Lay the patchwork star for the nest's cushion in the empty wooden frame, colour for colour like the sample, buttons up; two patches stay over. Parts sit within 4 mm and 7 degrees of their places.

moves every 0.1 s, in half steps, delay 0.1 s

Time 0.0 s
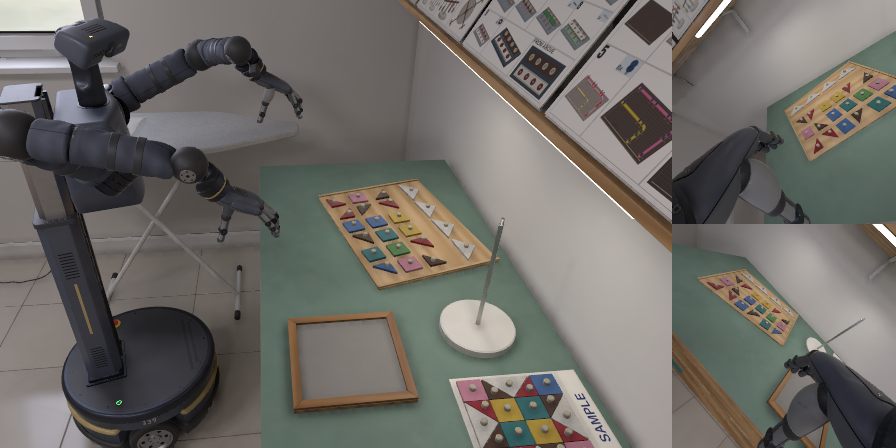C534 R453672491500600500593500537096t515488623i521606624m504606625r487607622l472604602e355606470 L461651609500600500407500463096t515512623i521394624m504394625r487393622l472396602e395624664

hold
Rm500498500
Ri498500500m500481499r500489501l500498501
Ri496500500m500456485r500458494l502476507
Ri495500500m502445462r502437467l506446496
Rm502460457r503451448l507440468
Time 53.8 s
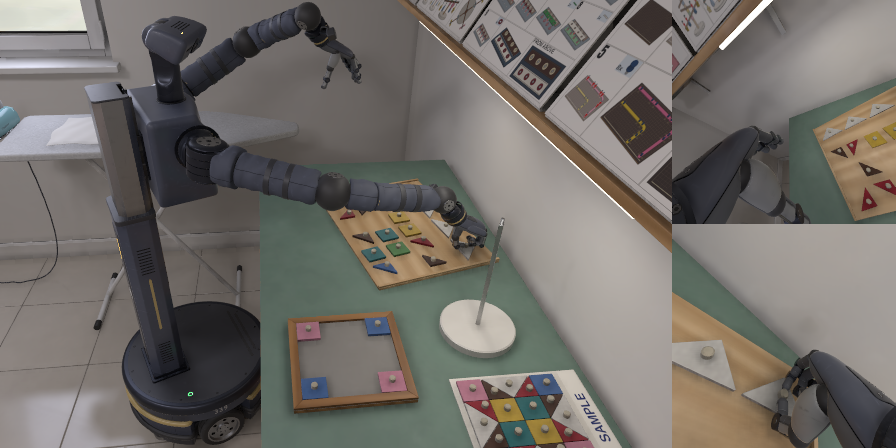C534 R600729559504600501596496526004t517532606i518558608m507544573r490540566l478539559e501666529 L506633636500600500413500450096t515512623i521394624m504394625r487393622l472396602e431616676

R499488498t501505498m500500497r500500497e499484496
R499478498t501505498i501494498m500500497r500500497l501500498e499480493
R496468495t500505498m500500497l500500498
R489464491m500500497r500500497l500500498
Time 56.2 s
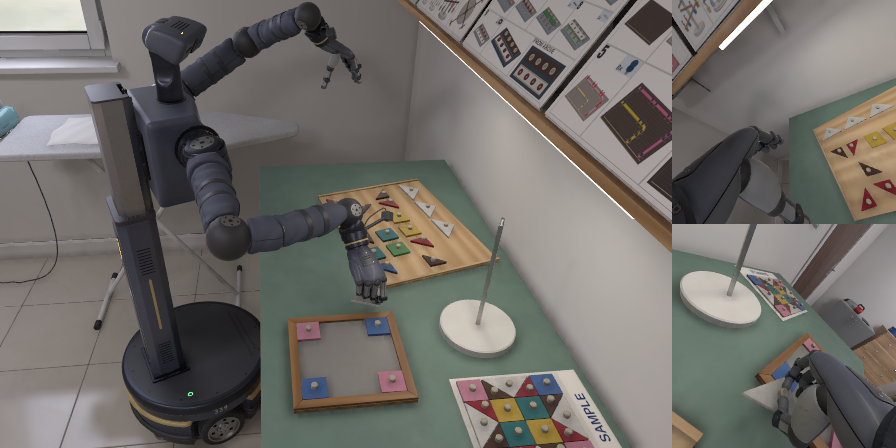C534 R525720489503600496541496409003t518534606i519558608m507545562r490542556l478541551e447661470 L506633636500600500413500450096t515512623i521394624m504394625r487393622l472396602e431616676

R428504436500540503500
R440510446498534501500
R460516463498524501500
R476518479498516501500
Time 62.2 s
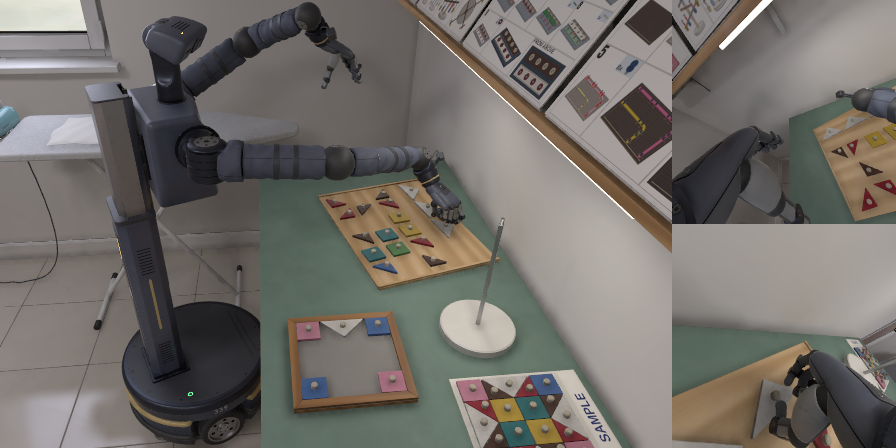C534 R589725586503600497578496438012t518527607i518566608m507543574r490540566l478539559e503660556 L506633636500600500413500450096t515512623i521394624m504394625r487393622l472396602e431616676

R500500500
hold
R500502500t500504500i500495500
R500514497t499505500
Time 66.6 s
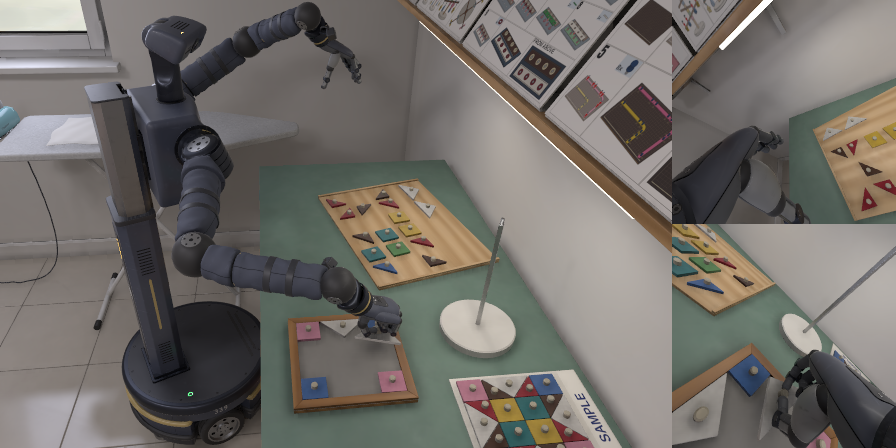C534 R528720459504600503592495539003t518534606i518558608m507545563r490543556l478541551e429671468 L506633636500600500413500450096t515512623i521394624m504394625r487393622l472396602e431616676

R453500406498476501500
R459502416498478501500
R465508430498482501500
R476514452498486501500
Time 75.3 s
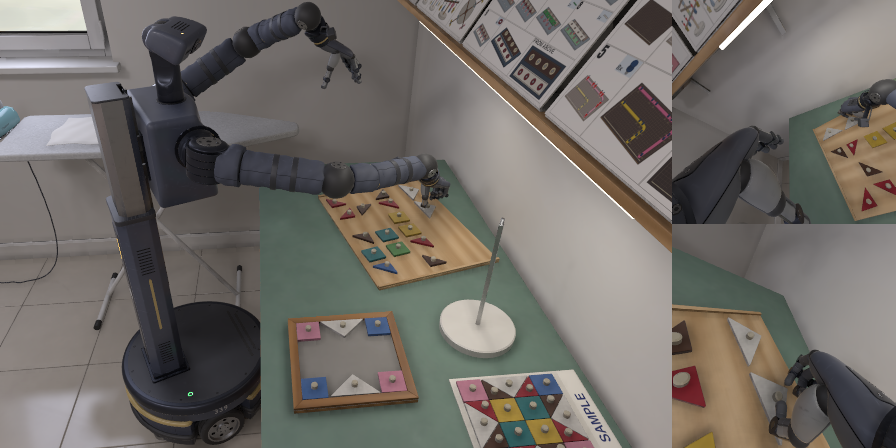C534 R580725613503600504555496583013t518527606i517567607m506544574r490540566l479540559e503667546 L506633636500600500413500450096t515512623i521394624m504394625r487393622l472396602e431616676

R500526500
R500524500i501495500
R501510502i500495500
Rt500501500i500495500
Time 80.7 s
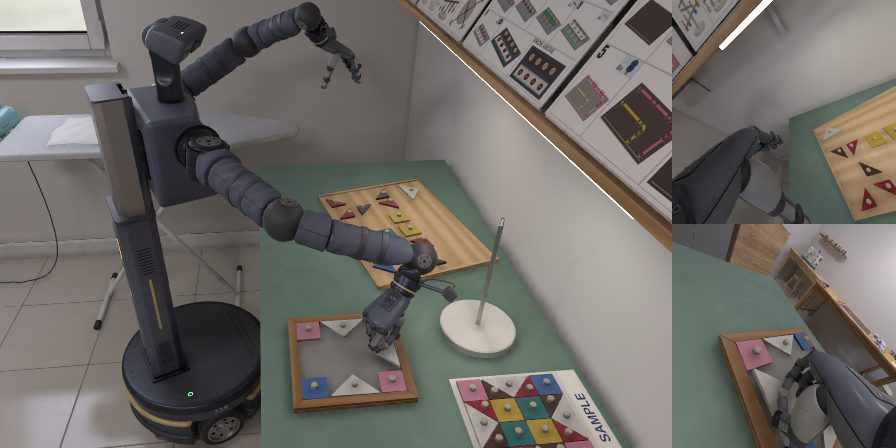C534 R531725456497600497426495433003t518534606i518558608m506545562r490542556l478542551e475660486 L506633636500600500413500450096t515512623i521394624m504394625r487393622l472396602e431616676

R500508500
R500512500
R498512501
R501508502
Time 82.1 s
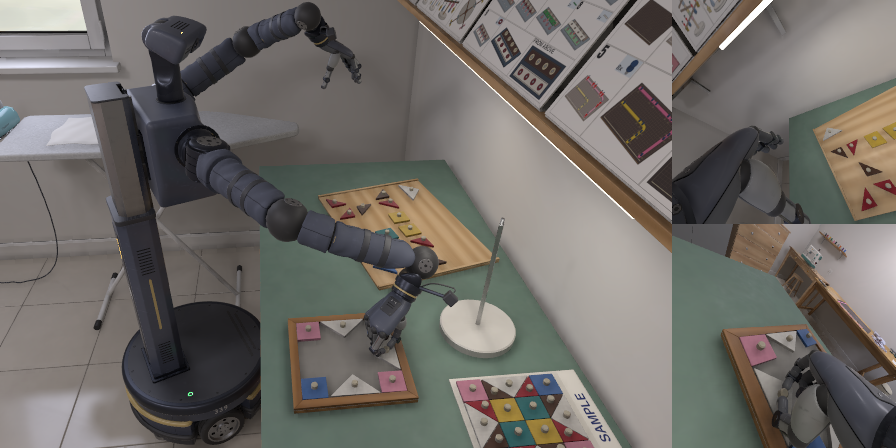C534 R532728456497600497425495434004t518533607i518559608m506545562r490542556l478542551e476661488 L506633636500600500413500450096t515512623i521394624m504394625r487393622l472396602e431616676

R500490500t500496499i500504499
R500482500t500494500i499507499m500499503r500499502l500499501
R500476506t500497500m500499507r500497503l501498505
R500474516m500498507r500499506l500499503
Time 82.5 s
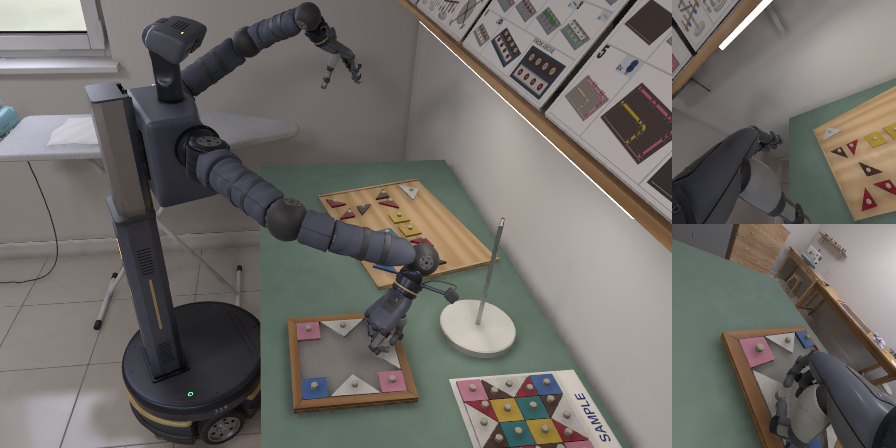C534 R532725456497600497425495434012t518527606i518565607m506544564r490541557l478541552e476660487 L506633636500600500413500450096t515512623i521394624m504394625r487393622l472396602e431616676

R507480539500490500500m500500506r500500504l500499505
R513488563500478500500m500500505r500499503l500499504
R517496583500464500500r500500502
R520498596500452500500r500500502l501499502
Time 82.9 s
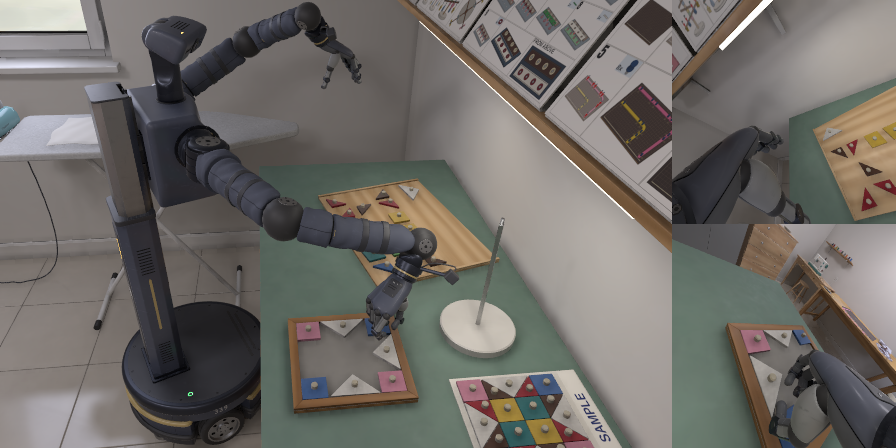C534 R534722466497600496433495426013t518527606i517567607m506543572r490540563l478540558e475659486 L506633636500600500413500450096t515512623i521394624m504394625r487393622l472396602e431616676

R521498604500448500500m500500501r500500502e501492502 Le498500501
R521500604501448502500r500500502
R521500604501448502500l500500501
R520500602500448500500r500501501
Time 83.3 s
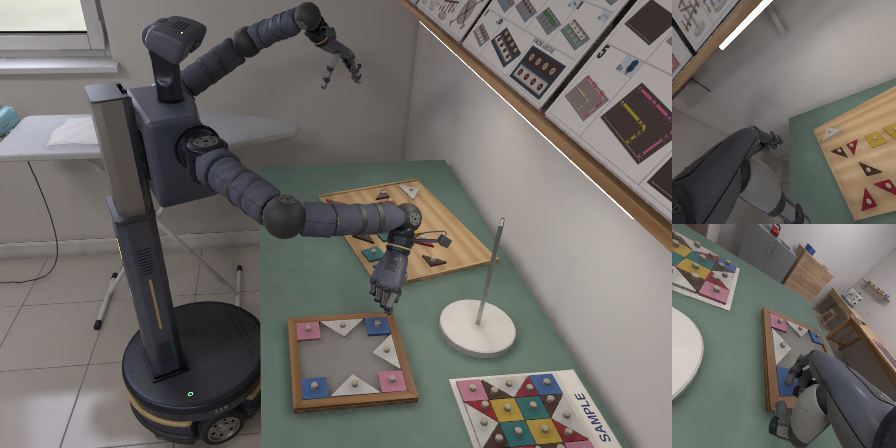C534 R539722488498600495466495406013t518527606i517567607m506543574r490540565l479539559e475658486 L506633636500600500413500450096t515512623i521394624m504394625r487393622l472396602e431616676

R520500602502448499500
R520500602503448500500
R520500602501448502500
R523500602500446500500e528494526
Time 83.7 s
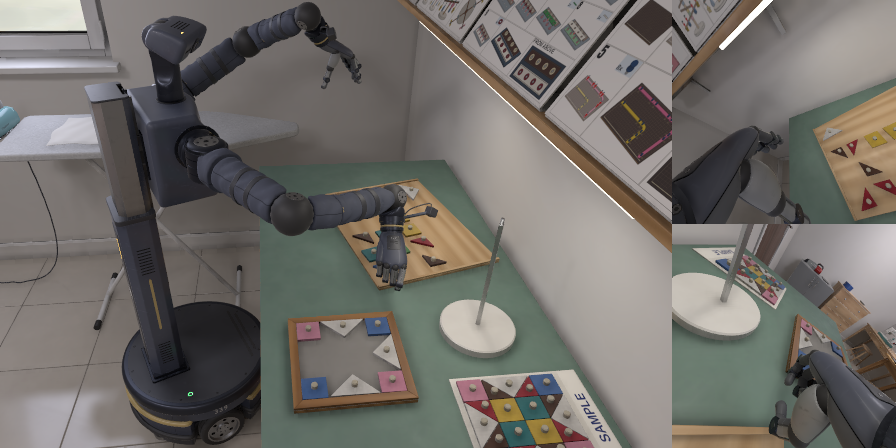C534 R543722510500600496505496400013t518527606i517567607m506543574r490540566l479539560e479658490 L506633636500600500413500450096t515512623i521394624m504394625r487393622l472396602e431616676

R523500602500448500500e528492529
R520498602502448499500
R520500602502448499500
R521500601500448500500
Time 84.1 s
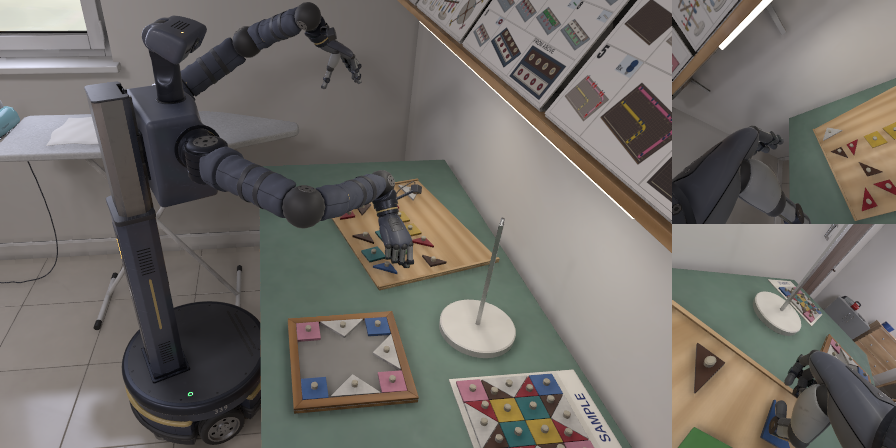C534 R548722532502600496543495410013t518527606i517567607m506543574r490540566l479539560e485657496 L506633636500600500413500450096t515512623i521394624m504394625r487393622l472396602e431616676

R520500602500448500500
R520500602500448500500
R520500602502448499500e526494539
R521498601502448499500e524492537
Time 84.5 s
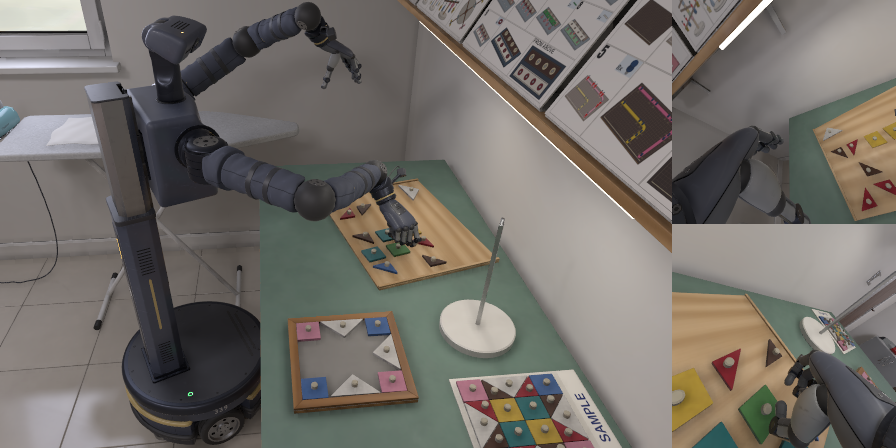C534 R552722555503600496574495433013t518527606i517567607m506543574r490540566l479539560e491658504 L506633636500600500413500450096t515512623i521394624m504394625r487393622l472396602e431616676

R521498601502446499500e521496540
R521500601500446500500e521498540
R521500601500448500500
R521500601503448500500
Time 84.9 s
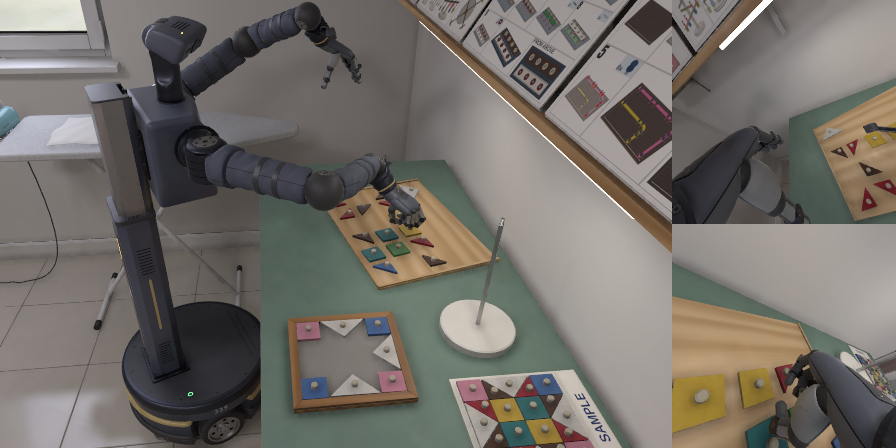C534 R557722576504600498594495467013t518527606i517567607m506543574r490540566l479539560e496656513 L506633636500600500413500450096t515512623i521394624m504394625r487393622l472396602e431616676

R520500602503448500500
R521498601502448499500
R521498601502448499500e519498555
R521500601502448499500
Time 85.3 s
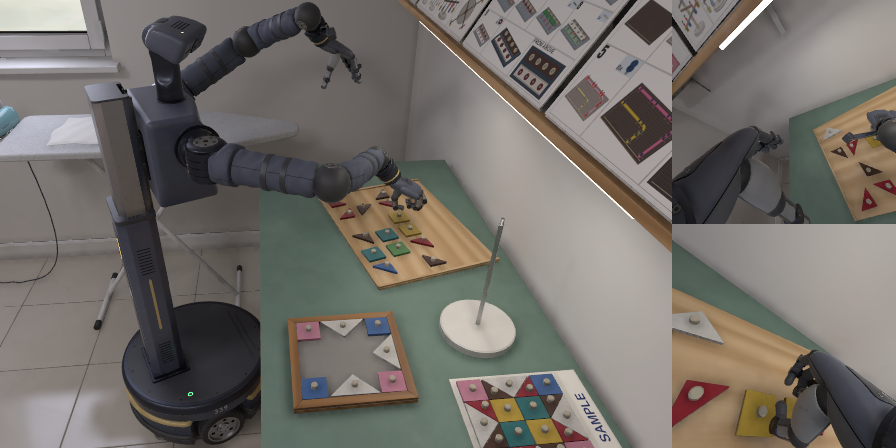C534 R561722598504600500600496505013t518527606i517567607m506543574r490540566l479539560e500657524 L506633636500600500413500450096t515512623i521394624m504394625r487393622l472396602e431616676

R523498602502448499500
R523498602501448502500
R521500601501448502500
R522502598502448499500
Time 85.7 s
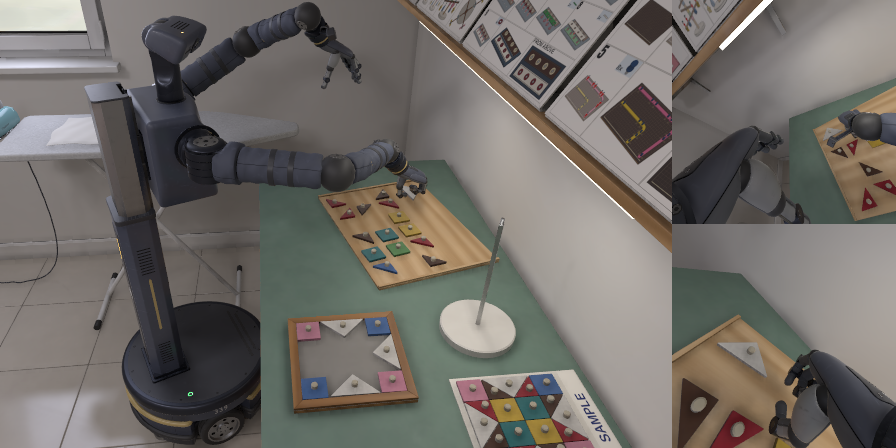C534 R566722621503600501590497543013t518527606i517567607m506543574r490540566l479539560e503658538 L506633636500600500413500450096t515512623i521394624m504394625r487393622l472396602e431616676

R521510588503454497500
R516516573502462499500
R511514549502472499500
R508508527502482499500
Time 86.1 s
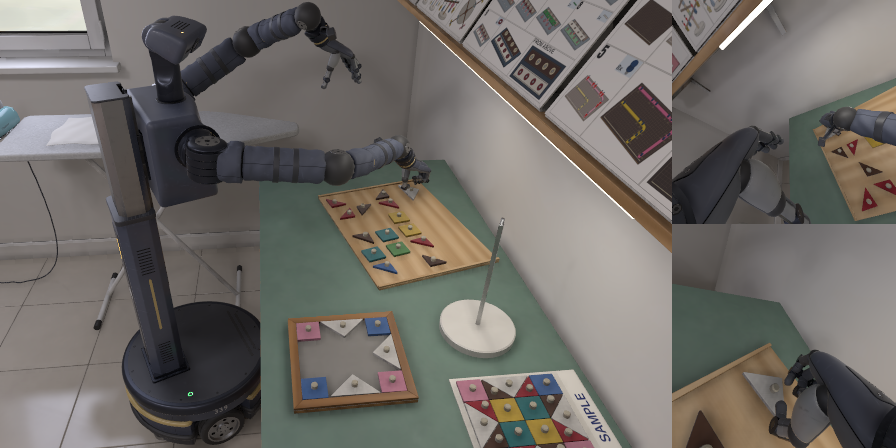C534 R569724639503600502572496570013t518527606i517567607m506543574r490540566l479539560e503663555 L506633636500600500413500450096t515512623i521394624m504394625r487393622l472396602e431616676

R504506510500492500500
hold
hold
hold
R500512497t500504500i501496500
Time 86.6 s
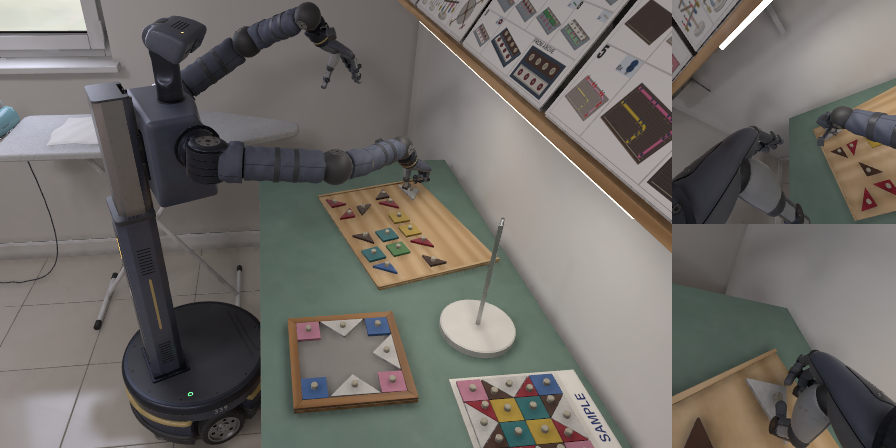C534 R570725641503600503568496573013t518527606i517567607m506543574r490540566l479539560e502666560 L506633636500600500413500450096t515512623i521394624m504394625r487393622l472396602e431616676

R500524497t500505500
R500522500i501495500
R498512501i500496500
R500504500i500496500
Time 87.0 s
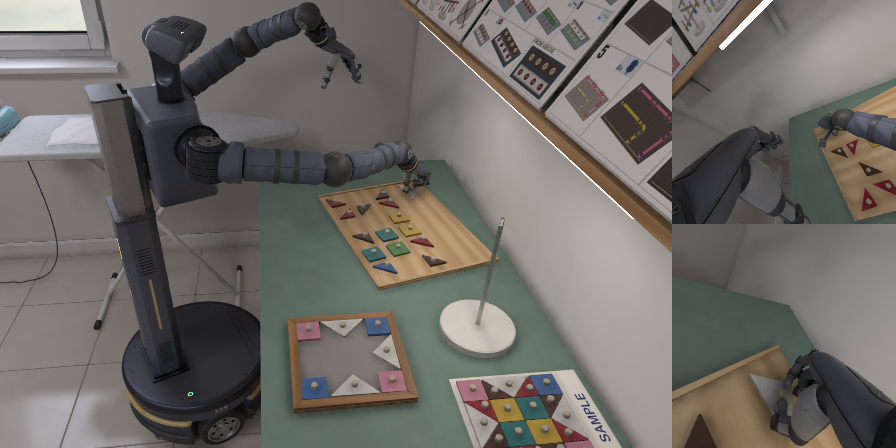C534 R570729641503600503568496573007t518532606i518563607m506543574r490540566l479539560e502668561 L506633636500600500413500450096t515512623i521394624m504394625r487393622l472396602e431616676

Rt500502500i500496500
Rt500503500i501495500
Rt500500499i500499500
Rt500502498i500498498m500501499r500500499l500500499
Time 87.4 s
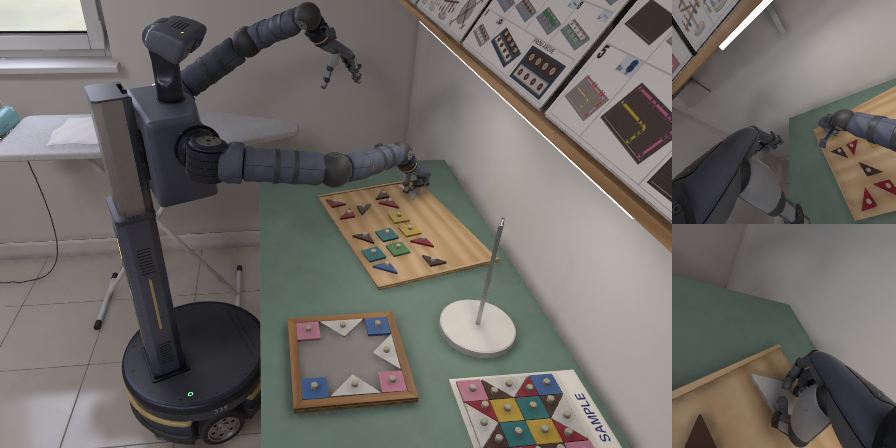C534 R570729641503600503568496573003t518533607i519559608m506543574r490540566l479539560e502668561 L506633636500600500413500450096t515512623i521394624m504394625r487393622l472396602e431616676

R500498500t500504497i500496497m500500497r500500497l501500497
R500488500t501505497i501495497m500500497e502488499
R499478498t500505498i501494498m500500497r500500497l501501497e503482495
R498468494t500505498m500500497r500500497l501500497e504480486
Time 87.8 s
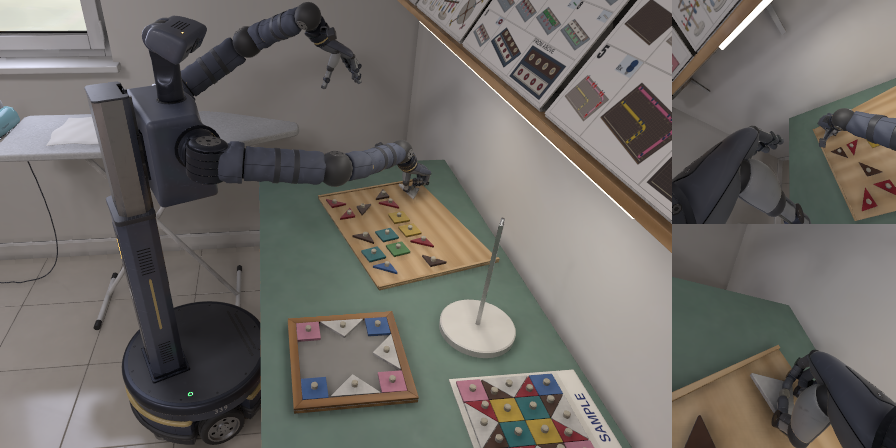C534 R570728641503600503568496573002t518534605i518558607m506543571r490540563l479539557e502667561 L506633636500600500413500450096t515512623i521394624m504394625r487393622l472396602e431616676

R494466487m500500497l501500498e505480475
R487466469i501494497m500500497r500500497l500500498e505478448
R477474446e505476424
R467484423501502502500m500500497r500501497l500500498e500478399
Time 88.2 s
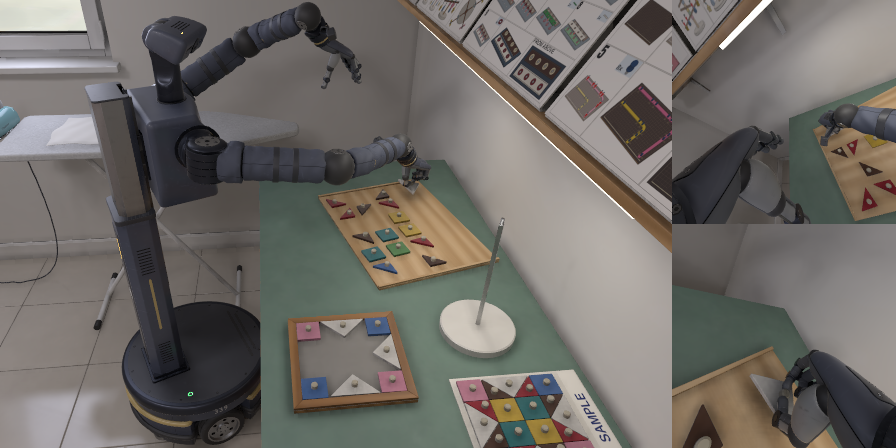C534 R568721636504600503568496573002t518534606i518558608m507543567r490540560l479539554e503663555 L506633636500600500413500450096t515512623i521394624m504394625r487393622l472396602e431616676

R461494407501504502500
R457502399501504502500m500500497l500501498
R457500399500504500500
R456500401498504501500m500501499r499501499
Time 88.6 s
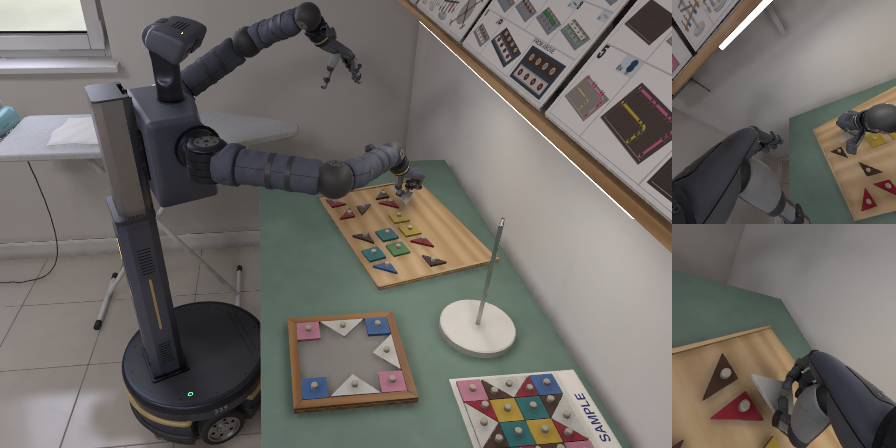C534 R560720616504600504570495571002t518534606i518558608m507544564r490541557l479540552e502659531 L506633636500600500413500450096t515512623i521394624m504394625r487393622l472396602e431616676

R456500401500504503500
R457500399500504503500m500501499r499501499l500501499e456490403
R457500399498504501500
R459500401498504501500
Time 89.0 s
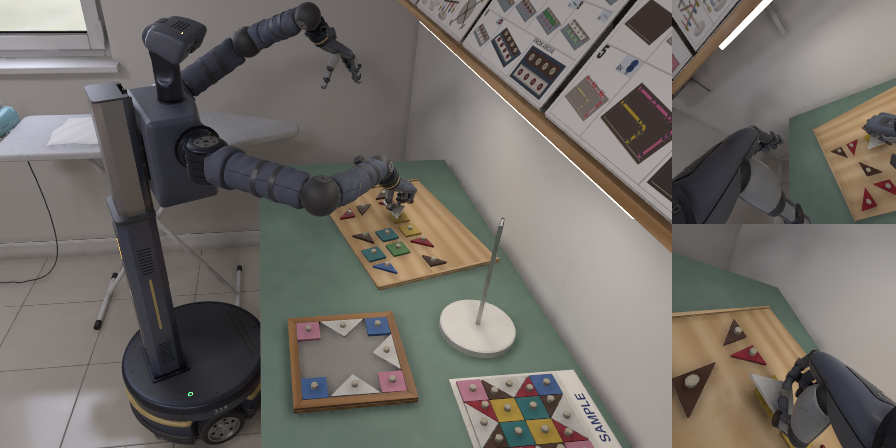C534 R551720594504600503572495569003t518534606i518558608m507545563r490542556l478541551e494658510 L506633636500600500413500450096t515512623i521394624m504394625r487393622l472396602e431616676

R457502399498504501500
R457502399498504501500
R457500399501504502500
R459500401501504502500
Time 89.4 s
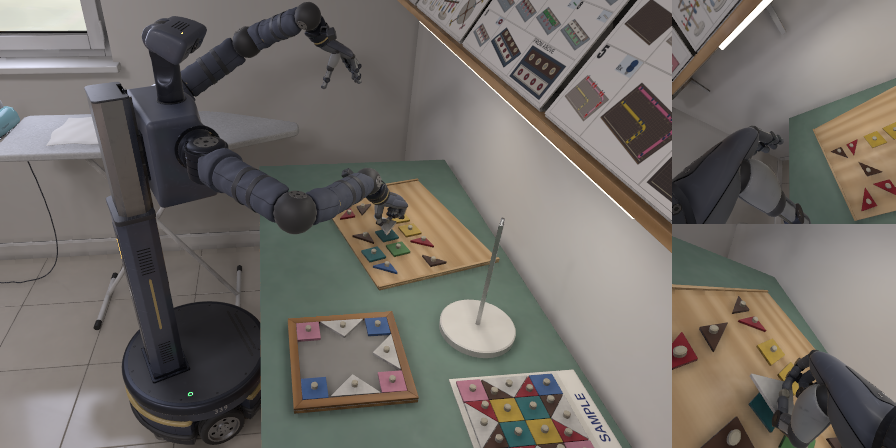C534 R542720573504600503574495567003t518534606i518558608m507545562r490542556l478541551e480658491 L506633636500600500413500450096t515512623i521394624m504394625r487393622l472396602e431616676

R459498401498504501500
R457500402498504501500
R457500402
R459500401500504500500
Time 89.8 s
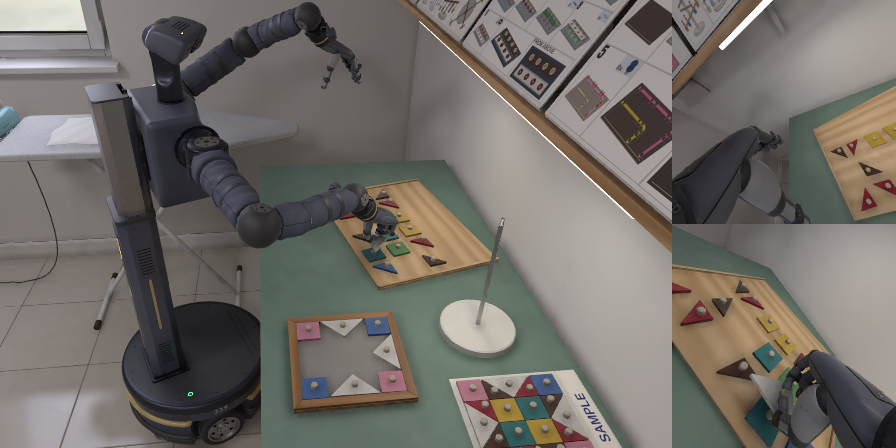C534 R533720551504600503576495564003t518534606i518558608m507545562r490542556l478541551e462658477 L506633636500600500413500450096t515512623i521394624m504394625r487393622l472396602e431616676

R459500401500504500500e405504464 Le500498500
R456500401498504501500
R457500402500504503500
R459500401501504502500
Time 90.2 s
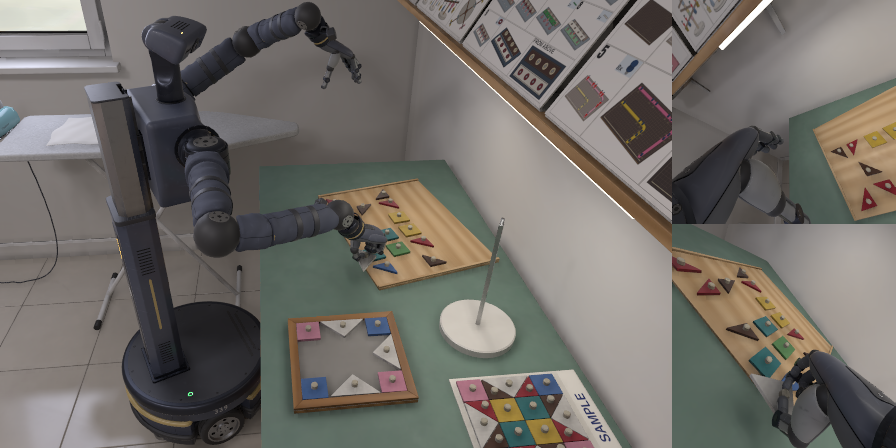C534 R524720530504600503578495562003t518534606i518558608m507545562r490542556l478541551e442658469 L506633636500600500413500450096t515512623i521394624m504394625r487393622l472396602e430616676

R460500399500504500500e414508490
R457500399498504501500e415514494
R456500401498504501500
R459500401500504500500
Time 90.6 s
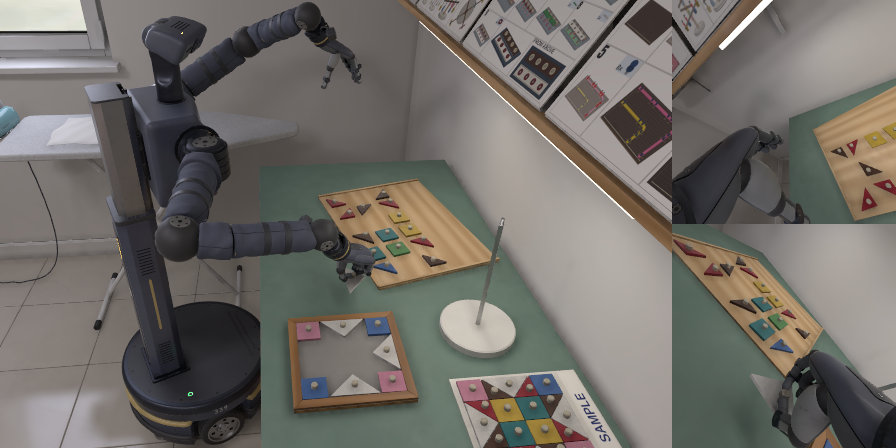C534 R515720508504600503580495559003t518534606i518558608m507545562r490542556l478541551e423659466 L506633636500600500413500450096t515512623i521394624m504394625r487393622l472396602e430616676

R459500401500504500500
R459500401500504500500
R459500401498504501500
R459500401498504501500
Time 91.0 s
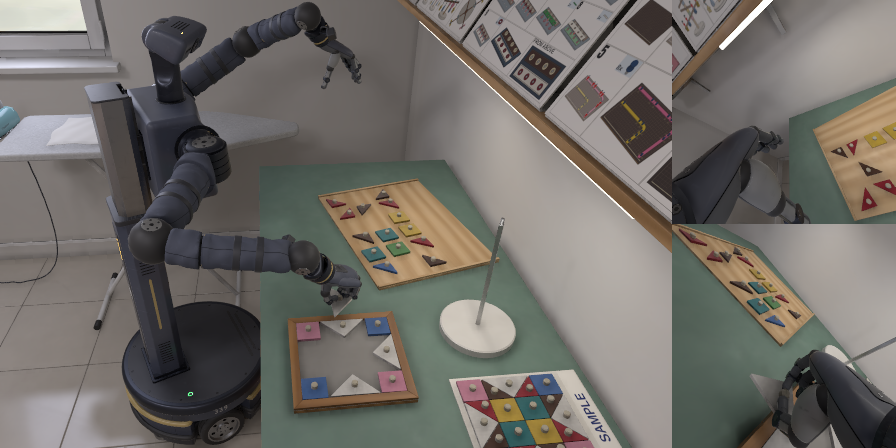C534 R506720486504600503582495557003t518534606i518558608m507545562r490542556l478541551e409662467 L506633636500600500413500450096t515512623i521394624m504394625r487393622l472396602e430616676

R459500401500504500500
R459500401500504500500
R458500404498504501500
R462504414498504501500
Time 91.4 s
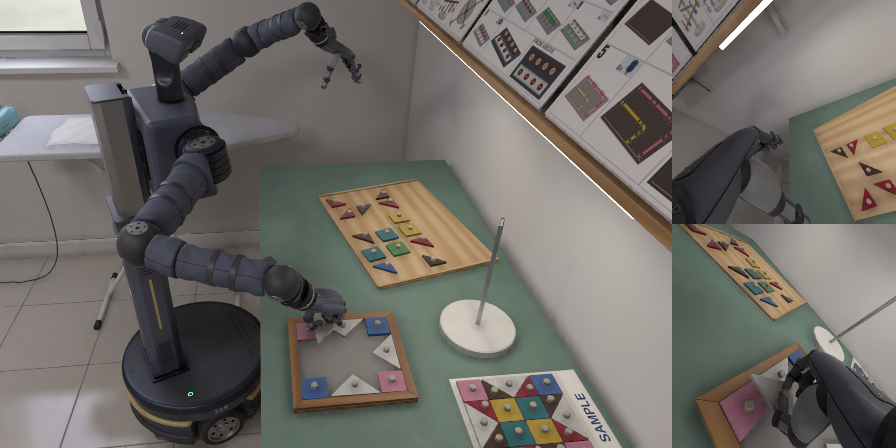C534 R497720465504600503584495554003t518534606i518558608m507545562r490542556l478541551e402665469 L506633636500600500413500450096t515512623i521394624m504394625r487393622l472396602e430616676

R468508427500504500500
R479514449
R488518471498502501500
R495518488
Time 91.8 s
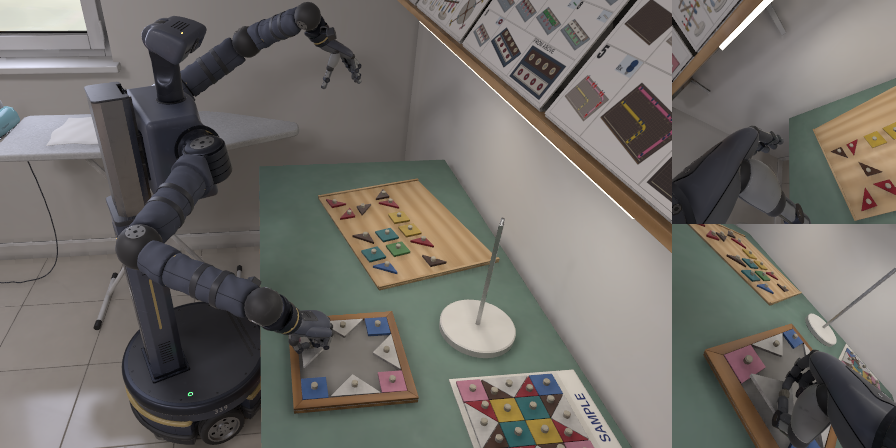C534 R491722451505600503585495553003t518534606i518558608m507545562r490542556l478541551e400667469 L506633636500600500413500450096t515512623i521394624m504394625r487393622l472396602e430616676

R499514496
R499508498
hold
hold
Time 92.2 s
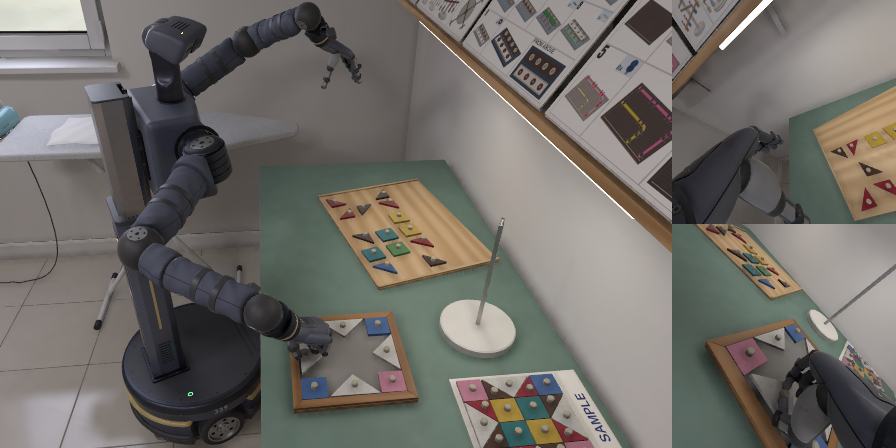C534 R491725450504600502585496552003t518534606i518558608m507545562r490542556l478541551e401668469 L506633636500600500413500450096t515512623i521394624m504394625r487393622l472396602e430616676

hold
R501502502
R501504502
R501506502
R500510500
R500512500
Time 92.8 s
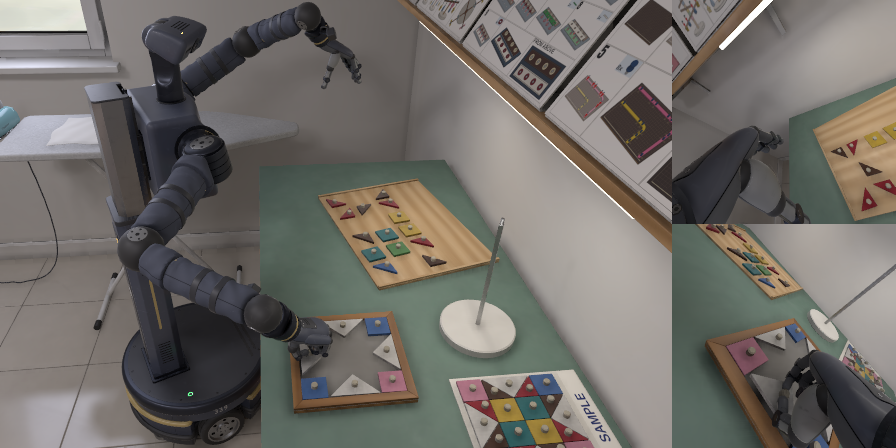C534 R491725450504600502585496552003t518534606i518558608m507545562r490542556l478541551e401669469 L506633636500600500413500450096t515512623i521394624m504394625r487393622l472396602e430616676

R498510501
R498506501
R496504501
R494502500
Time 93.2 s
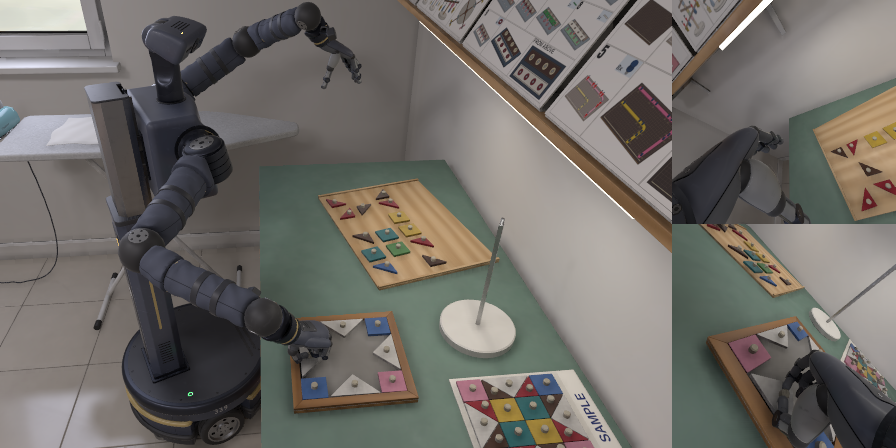C534 R491728450504600502585496552003t518534606i518558608m507545562r490542556l478541551e401670469 L506633636500600500413500450096t515512623i521394624m504394625r487393622l472396602e430616676

R494502500
hold
hold
Rt501504499i501495497r500501500
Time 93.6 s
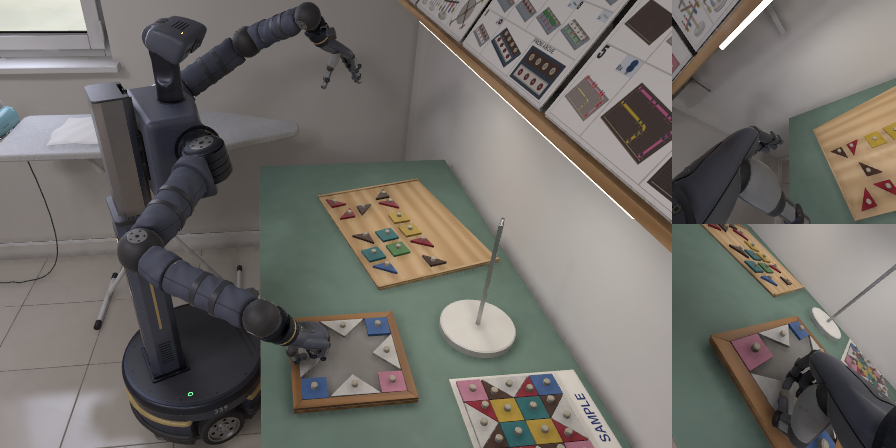C534 R490728450504600502585496552003t518534606i518558608m507545562r490542556l478541551e400670470 L506633636500600500413500450096t515512623i521394624m504394625r487393622l472396602e430616676

R500498500t500501500i500498499
Rt500499500i500501500r500499500
R500494500t500498500i500502500r500499500
R500488500t500496501i500503500
R500482500t500495501i500504500
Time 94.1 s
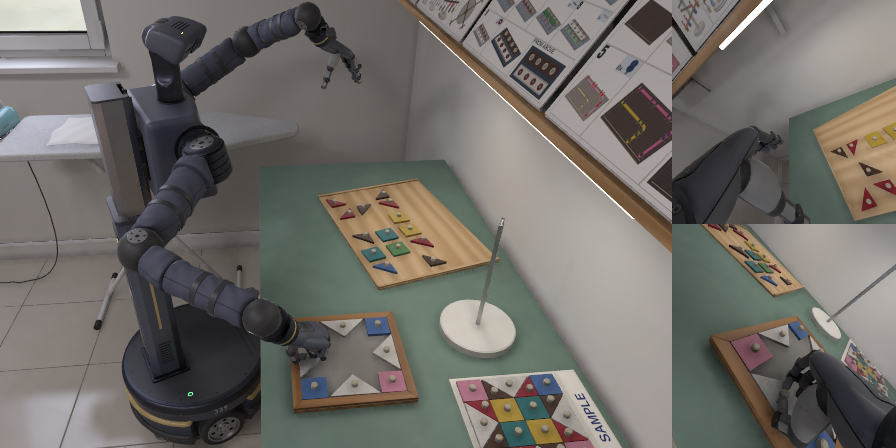C534 R490728450504600502585496552005t518532606i518560608m507545562r490542556l478541551e400670470 L506633636500600500413500450096t515512623i521394624m504394625r487393622l472396602e430616676

R502476506t500496500i499506500m500499505r500500503l500500503
R509474513500502500500m500499506r500499503l500499503
R525480529500508500500m500500506r500499507l501498506
R544490547500514500500m500500506l501499503
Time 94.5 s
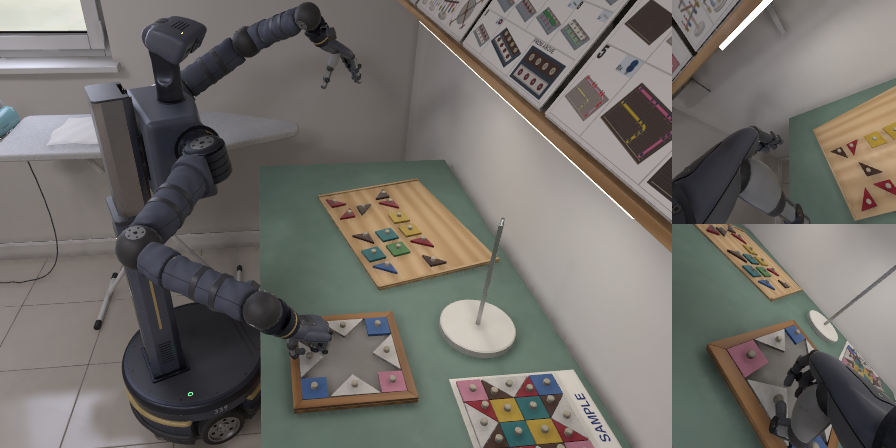C534 R491723451504600502585496552012t518527607i518566608m507544566r490541558l478541553e400668469 L506633636500600500413500450096t515512623i521394624m504394625r487393622l472396602e430616676

R559496565500524500500m500500506
R569498576500532500500t499500500r500500502l500500502
R571498579500534500500r500500502e536460490
R571498579500534500500r500500502e548452488
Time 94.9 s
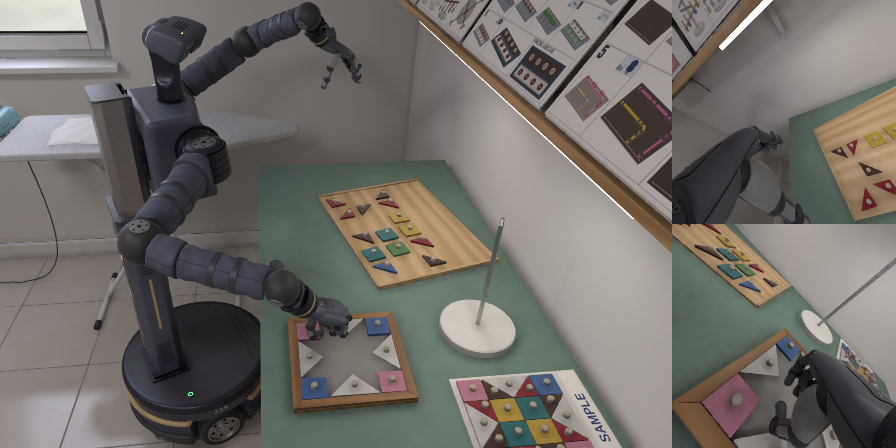C534 R503722464504600501593496537013t518527607i517566608m507544574r490541564l478540557e403662468 L506633636500600500413500450096t515512623i521394624m504394625r487393622l472396602e430616676

R572498580502536499500l501500501e566446490
R572500583500536497500l501500501e574456494
R572500583500534497500e580478497
R571500581502534499500e585506500
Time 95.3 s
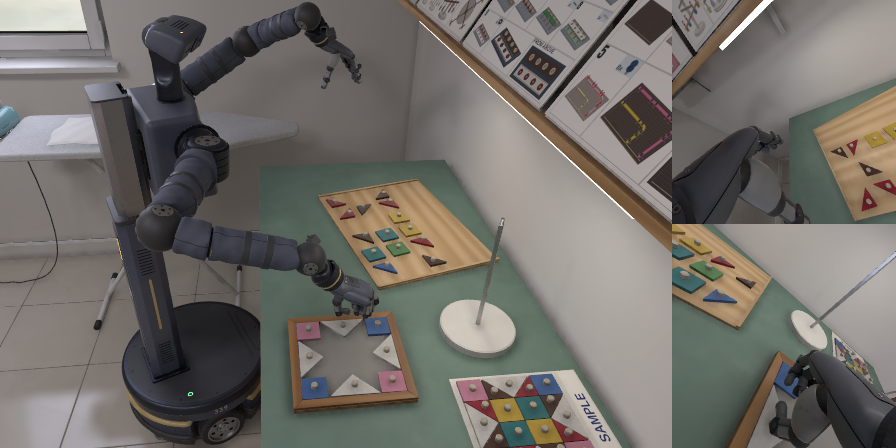C534 R518722481504600500599496512013t517527607i517566608m507544574r490541566l479539559e417652466 L506633636500600500413500450096t515512623i521394624m504394625r487393622l472396602e431616676

R573498577500536500500e590524503
R574498576500538500500
R574498579499538498500
R572500580499536498500
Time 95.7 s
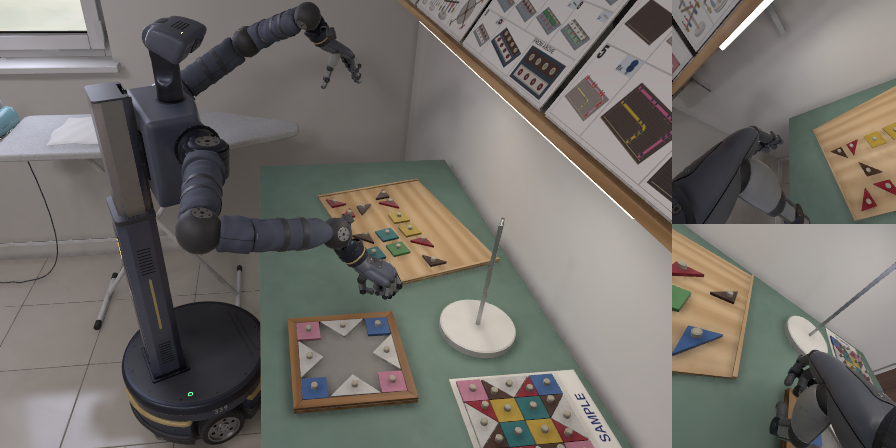C534 R533722498504600500599496487013t517527607i517566608m507544574r490541566l479539559e436655467 L506633636500600500413500450096t515512623i521394624m504394625r487393622l472396602e430616676

R572498580499534498500
R571498579500536500500
R571500579500536500500
R572500580500534500500
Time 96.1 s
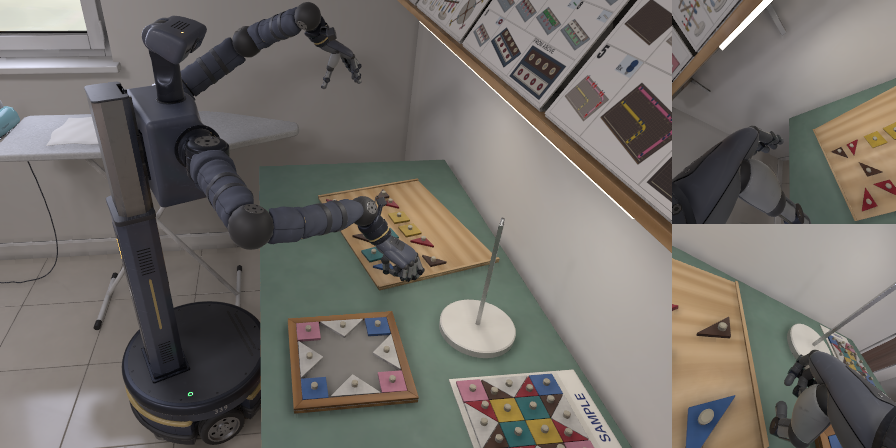C534 R549722515504600498592496461013t517527607i517566608m507544574r490541566l479539559e461657477 L506633636500600500413500450096t515512623i521394624m504394625r487393622l472396602e430616676

R572500580499534498500
R570502577499534498500e594506593
R560510569500530500500e581502593
R550514557500526500500e564504585
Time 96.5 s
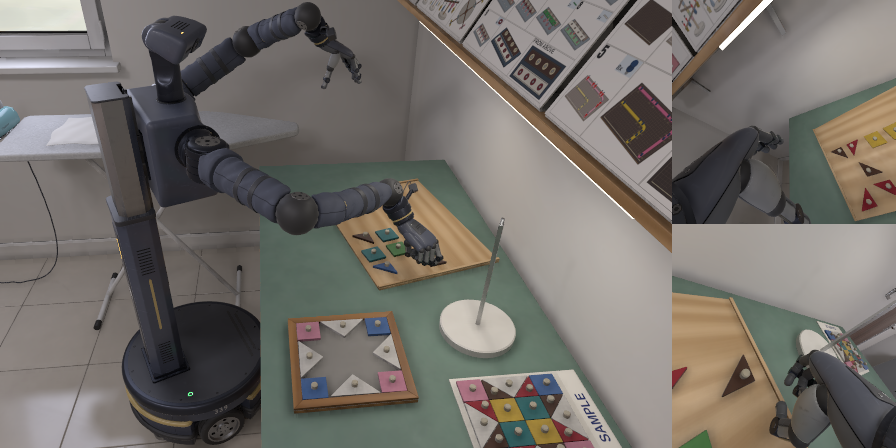C534 R564722532503600497579496439013t517527607i517566608m507544574r490541566l479539559e484659495 L506633636500600500413500450096t515512623i521394624m504394625r487393622l472396602e430616676

R533512538499518498500e541508562
R518508521499512498500e523508538
R507504508
R501502502
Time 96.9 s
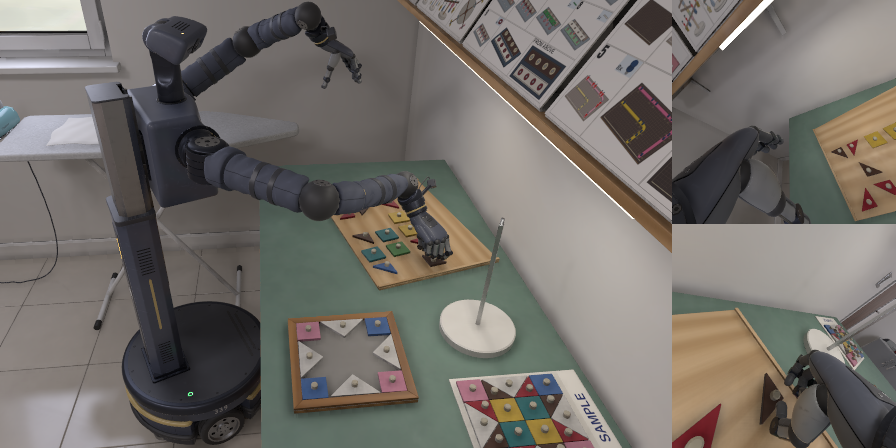C534 R572725541503600497569496428013t517527607i517566608m507544574r490541566l479539559e493660509 L506633636500600500413500450096t515512623i521394624m504394625r487393622l472396602e430616676

hold
hold
R500514500t501504500i501496500
R503524500t501505500i501495500
R503522500i500495500
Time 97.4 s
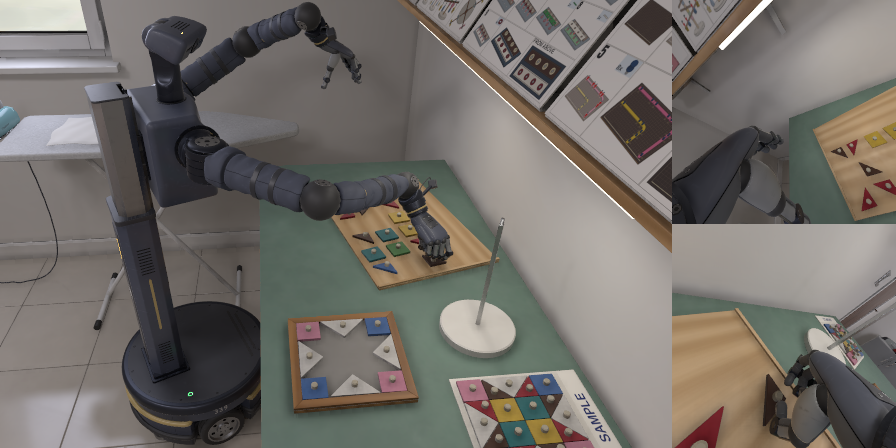C534 R572726542503600496569495428012t517528607i518566608m507544574r490541566l479539559e494661510 L506633636500600500413500450096t515512623i521394624m504394625r487393622l472396602e430616676

R500512500i500495500
Rt500502500i501495500
Ri501495500
Rt500499499i500499499
